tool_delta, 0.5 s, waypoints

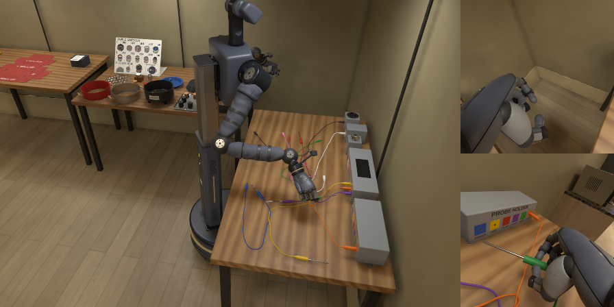R 360 1108 1126, 38 91 -18, 17 -25 -95, 2, tips 17 33 107, 18 56 109, 6 45 62, -10 43 55, -22 42 50. L 278 1008 2146, 23 94 -25, -72 0 -70, 12, tips 17 -27 107, 17 -66 108, 6 -44 74, -10 -40 66, -21 -39 60. Base. Camera 2032, -1 60 80, 100 1 0

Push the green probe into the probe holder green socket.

R443620533478489527498t501511494i503487492m500500501r500499501l500500500 L500500500500500500499i500500500m500500500r500500500l500500500 B500500500
